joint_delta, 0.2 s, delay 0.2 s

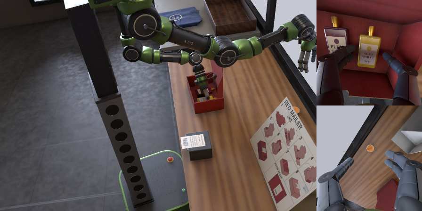R joints 4 47 53 16 -62 142, 807 -259 321, 8 -14 -99, -88 -48 0, 73, tips 0 -46 145, 12 45 147, -12 45 147. L joints -19 -6 85 41 -69 85, 414 41 47, 14 -2 -99, -15 -99 0, 66, tips 0 41 146, 12 -41 147, -12 -44 147. Torso joints 787. Base. Camera -92 -1211 1235, 13 73 -67, 94 -30 -15

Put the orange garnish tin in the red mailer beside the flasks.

R500500499500501500501t500500500i500500500m500500500 L544439709479370572501t500501500i500500500m500503500 B500500500
